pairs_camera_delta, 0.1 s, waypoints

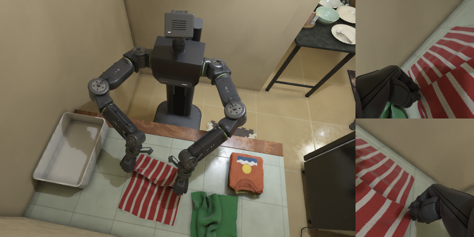R -230 258 987, -4 50 87, -47 76 -45, 0, tips 13 42 102, 19 43 106, 4 33 103, -10 38 102, -23 40 91. L -2 341 949, -4 51 86, 29 -82 50, 0, tips 11 -35 103, 18 -43 106, 2 -43 107, -11 -38 102, -23 -40 92. Base. Camera 1909, 2 -46 -89

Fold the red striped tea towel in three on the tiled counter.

R: position x=+1 y=-12 z=-12 rotation rx=+0.1 ry=-0.1 rz=-0.1 thumb thumb_x=+5 thumb_y=+27 thumb_z=-18 index index_x=-4 index_y=-22 index_z=-12 middle middle_x=+1 middle_y=-5 middle_z=-3 ring ring_x=+0 ring_y=+0 ring_z=+0 little little_x=+0 little_y=+1 little_z=+1 | L: position x=+3 y=-18 z=-8 rotation rx=-0.3 ry=-0.4 rz=-0.1 thumb thumb_x=+7 thumb_y=-32 thumb_z=-20 index index_x=-2 index_y=+22 index_z=-11 middle middle_x=+2 middle_y=+14 middle_z=-8 ring ring_x=+0 ring_y=+0 ring_z=+0 little little_x=+0 little_y=+0 little_z=+0 | base forward=+1 left=+0 turn_left=+0.0
